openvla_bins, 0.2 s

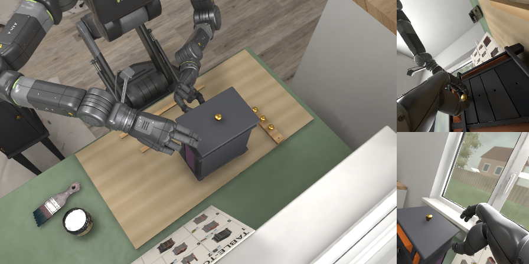R -34 15 877, 60 33 73, 71 20 -67, 60, tips 15 9 125, 24 84 125, 7 84 126, -10 40 66, -22 39 59. L 7 -63 1043, 62 69 -38, 77 -43 48, 11, tips 15 -32 125, 24 -58 126, 6 -59 125, -10 -40 62, -21 -39 55. Base. Camera 1887, 1 -43 -90

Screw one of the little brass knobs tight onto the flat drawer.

129 128 128 128 128 128 160 128 128 128 128 128 128 128 128 128 128 128 128 128 128 128 130 129 129 170 186 101 0 129 126 127 128 129 127 128 128 128 128 128 126 128 128 128 128 128 128
